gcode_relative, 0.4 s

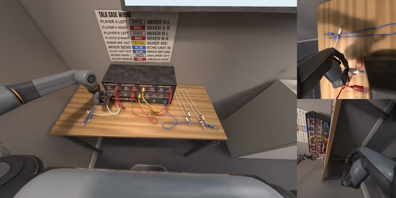R 86 -146 737, 21 96 20, 87 -9 -48, 13, tips 17 26 108, 26 67 109, 6 44 75, -13 41 67. L 531 287 899, 34 -58 -74, 47 -58 67, 0, tips 15 -37 108, 24 -51 109, 6 -45 64, -14 -43 57. Base. Head 2 52. Camera 122 3 1441, 62 2 -79, 3 -100 0

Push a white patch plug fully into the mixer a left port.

T2 G91 G1 X8.3 Y-0.4 Z0.3
M100 (base) -0.2 0.0 0.0
